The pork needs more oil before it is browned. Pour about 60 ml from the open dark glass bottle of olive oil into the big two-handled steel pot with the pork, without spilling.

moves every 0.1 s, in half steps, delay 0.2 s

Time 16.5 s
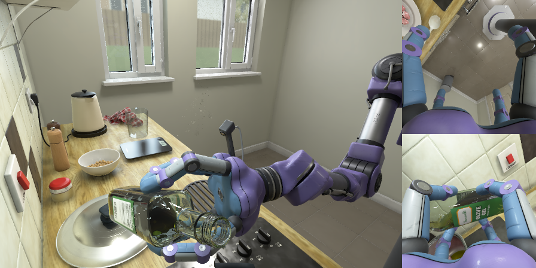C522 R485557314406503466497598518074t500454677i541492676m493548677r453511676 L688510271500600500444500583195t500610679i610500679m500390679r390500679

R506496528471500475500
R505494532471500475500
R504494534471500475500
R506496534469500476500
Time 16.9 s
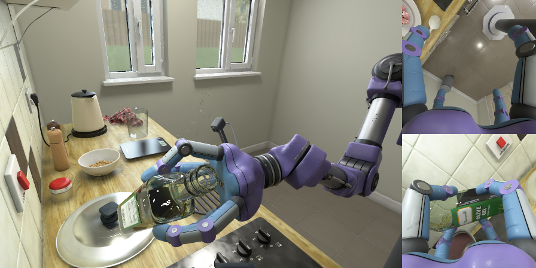C522 R486557318407513464515599496074t500454677i541492676m493548677r454512676 L688510271500600500444500583195t500610679i610500679m500390679r390500679

R506496536469502476500
R506496534471500476500i461510480r543487479
R505494530471500475500
R505496524471500475500
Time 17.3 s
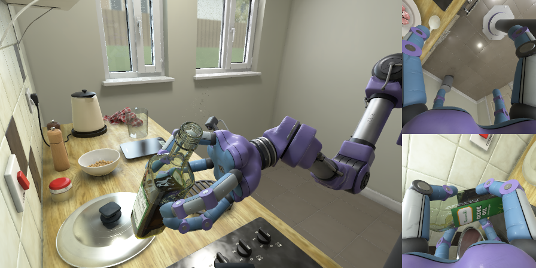C522 R487557324410520461531592476074t500454677i542491676m494547677r454512676 L688510271500600500444500583195t500610679i610500679m500390679r390500679

R502496519473500477500
R501496513478500482500
R501496506482500488500
R501496502492500492500
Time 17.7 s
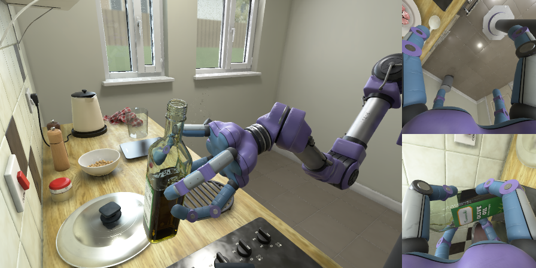C522 R488557330415528455548576456073t500454677i542491676m494547677r455513676 L688510271500600500444500583195t500610679i610500679m500390679r390500679

R500496500497500497500
R500496500
hold
hold
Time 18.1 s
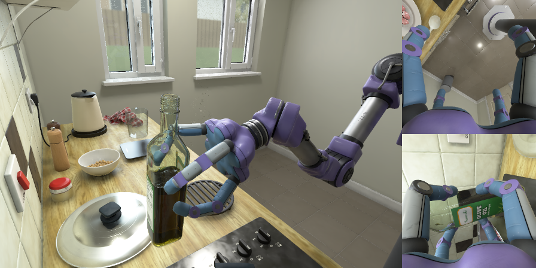C522 R488557331417530453553568450073t500454677i542491676m494547677r455513676 L688510271500600500444500583195t500610679i610500679m500390679r390500679

hold
hold
hold
hold
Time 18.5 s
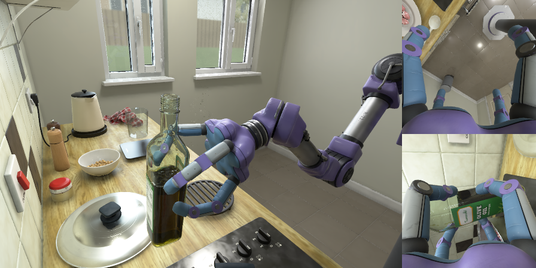C522 R488557331417530453553569450073t500454677i542490676m494547677r455513676 L688510271500600500444500583195t500610679i610500679m500390679r390500679

hold
hold
hold
hold
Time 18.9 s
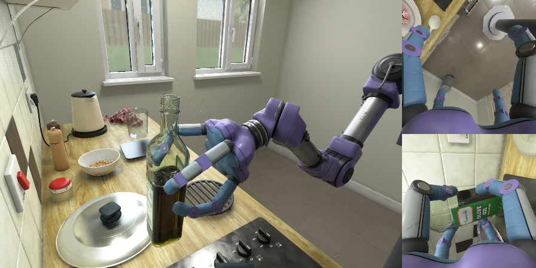C522 R488557331417530453553569450073t500454677i542490676m494547677r455513676 L688510271500600500444500583195t500610679i610500679m500390679r390500679

hold
hold
hold
hold
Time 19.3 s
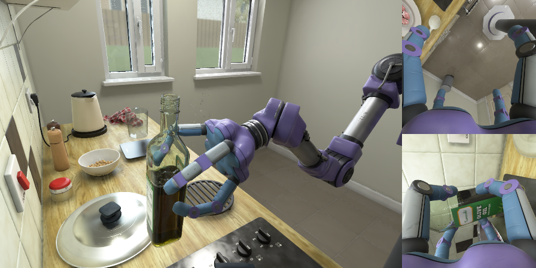C522 R488557331417530453553569450073t500454677i542490676m494547677r455513676 L688510271500600500444500583195t500610679i610500679m500390679r390500679

hold
hold
hold
hold
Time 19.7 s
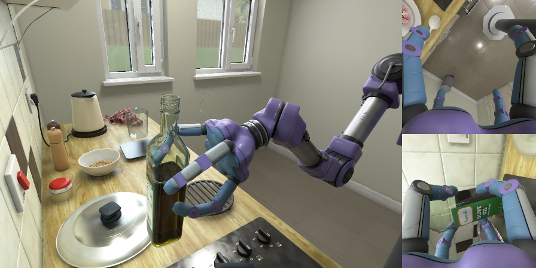C522 R488557331417530453553569450073t500454677i542490676m494547677r455513676 L688510271500600500444500583195t500610679i610500679m500390679r390500679

hold
hold
hold
hold
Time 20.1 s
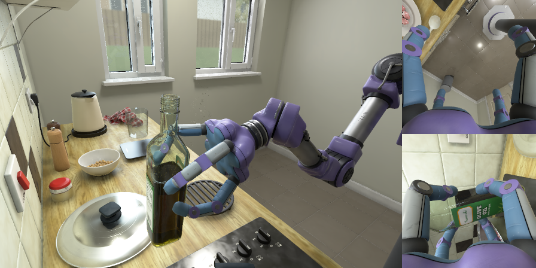C522 R488557331417530453553569450073t500454677i542490676m494547677r455513676 L688510271500600500444500583195t500610679i610500679m500390679r390500679

hold
hold
hold
hold
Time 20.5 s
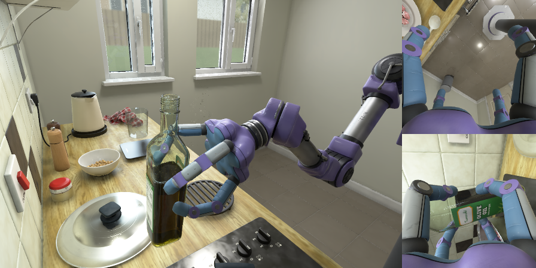C522 R488557331417530453553569450073t500454677i542490676m494547677r455513676 L688510271500600500444500583195t500610679i610500679m500390679r390500679

hold
hold
hold
hold
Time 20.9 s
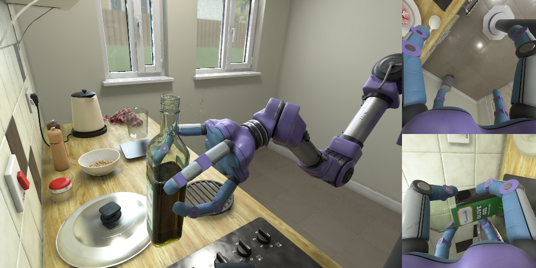C522 R488557331417530453553569450073t500454677i542490676m494547677r455513676 L688510271500600500444500583195t500610679i610500679m500390679r390500679

hold
hold
hold
hold
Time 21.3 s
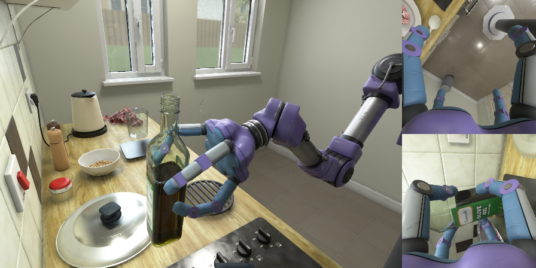C522 R488557331417530453553569450073t500454677i542490676m494547677r455513676 L688510271500600500444500583195t500610679i610500679m500390679r390500679

hold
hold
hold
hold
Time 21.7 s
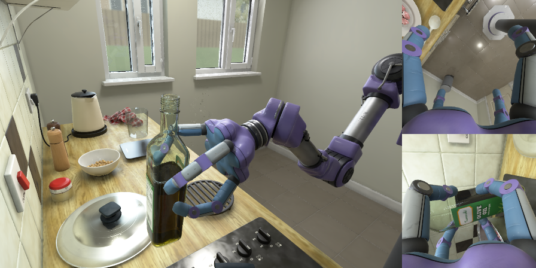C522 R488557331417530453553569450073t500454677i542490676m494547677r455513676 L688510271500600500444500583195t500610679i610500679m500390679r390500679

hold
hold
hold
R502496500501500502500
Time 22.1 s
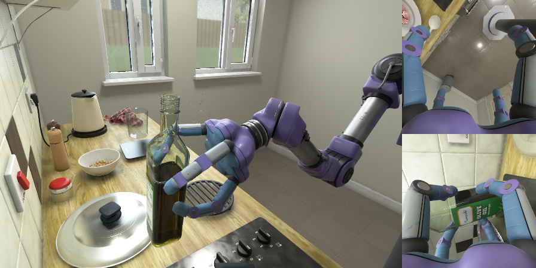C522 R488557331417530453553569450073t500454677i542490676m494547677r455513676 L688510271500600500444500583195t500610679i610500679m500390679r390500679

R502496500507500506500
R501498496514500512500
R500498490519500517500
R500498482523500522500
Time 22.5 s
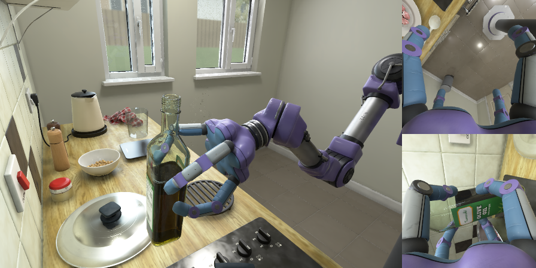C522 R488557331417530454552570452073t500454677i542490676m494547677r455513676 L688510271500600500444500583195t500610679i610500679m500390679r390500679

R499496477527500525500
R499496471529502525500
R498496467529502525500
R497496462529500525500
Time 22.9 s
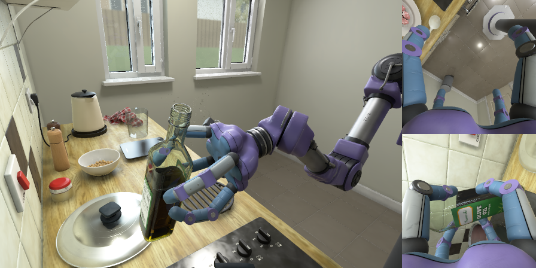C522 R487557328413525458541584465073t500454677i542491676m494547677r455513676 L688510271500600500444500583195t500610679i610500679m500390679r390500679

R497496462529500525500
R496496464529500525500
R498498467529500525500
R499498471529500525500
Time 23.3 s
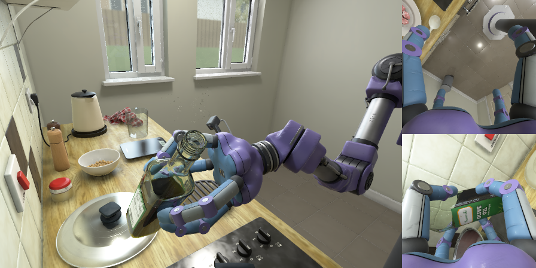C522 R486557321409517463524596484073t500454677i542491676m494547677r455513676 L688510271500600500444500583195t500610679i610500679m500390679r390500679

R497498477529502525500
R500496484529500525500
R500496490529500525500
R501498496527500523500
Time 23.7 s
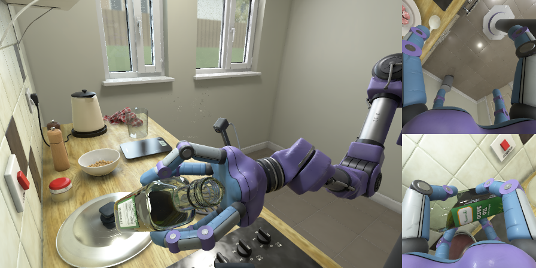C522 R485556315406508466507600504073t500454677i542491676m494547677r455513676 L688510271500600500444500583195t500610679i610500679m500390679r390500679

R500500500523500522500
R500500502520500519500
R500500502517500514500
R500498500512500509500
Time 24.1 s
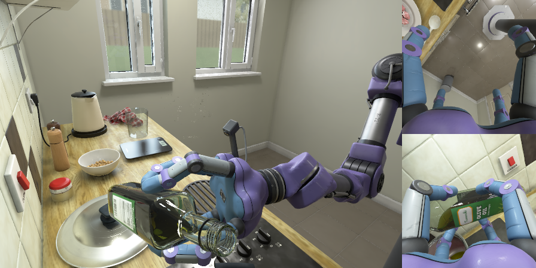C522 R485556313406499467490597524073t500454677i542491676m494547677r455513676 L688510271500600500444500583195t500610679i610500679m500390679r390500679

R500496500507500506500
hold
R500496500501500502500
Rt500528488i461509480m508456479r543487479
